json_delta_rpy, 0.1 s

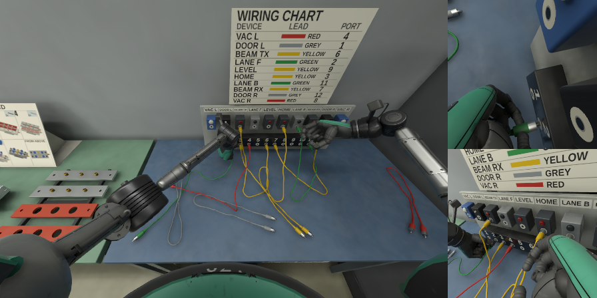R 483 -295 222, -22 72 -66, 97 25 -6, 12, tips 17 28 106, 17 66 108, 6 44 74, -10 41 66, -21 39 59. L 602 -48 64, 52 -57 -64, 4 -73 69, 1, tips 17 -34 106, 19 -57 107, 7 -45 63, -10 -44 55, -22 -42 51. Base. Head 0 45. Camera 88 0 595, 70 0 -72, 0 -100 0

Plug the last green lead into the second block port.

{"right": {"grip": 0.13}, "left": {"position": {"x": 2.4, "y": 0.0, "z": 0.8}, "grip": 0.00}}
